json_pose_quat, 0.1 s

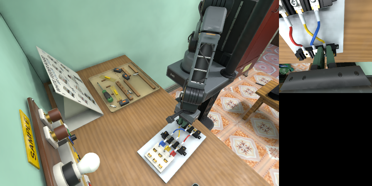R 380 231 854, 0 0 -100, 12 -99 0, 10. Base. Camera 796 447 1484, -41 -56 -72, -81 58 0
{"arm": {"position": [0.380, 0.231, 0.854], "rotation": [0.001, -0.998, -0.059, 0.000], "gripper": 0.010}, "base": [0.000, 0.000, 0.000]}

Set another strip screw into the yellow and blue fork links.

{"arm": {"position": [0.380, 0.231, 0.853], "rotation": [0.001, -0.998, -0.059, 0.001], "gripper": 0.025}}
